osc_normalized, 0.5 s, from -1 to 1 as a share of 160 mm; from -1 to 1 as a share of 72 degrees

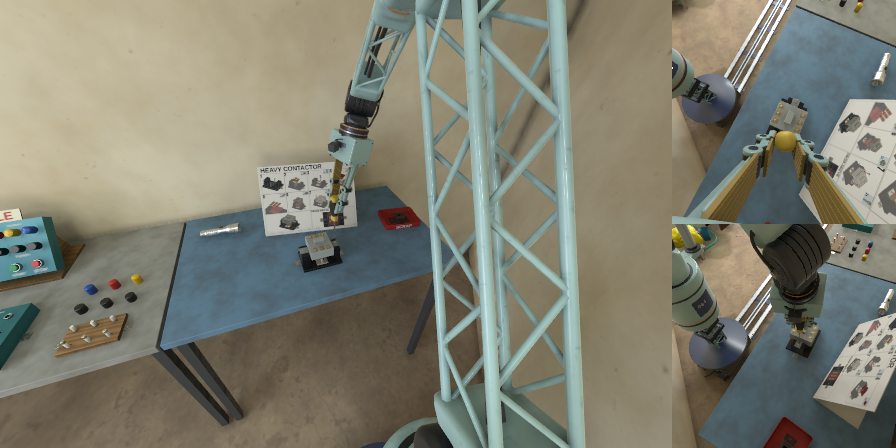R 747 -72 246, -5 25 -97, 97 25 2, 32. Base. Head -20 38. Camera 61 180 725, 74 -27 -61, -34 -94 0

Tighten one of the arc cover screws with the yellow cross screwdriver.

[-0.007, -0.005, -0.041, 0.002, 0.001, 0.126, 1.00, 0.000, 0.000, 0.000, 0.000, 0.000]
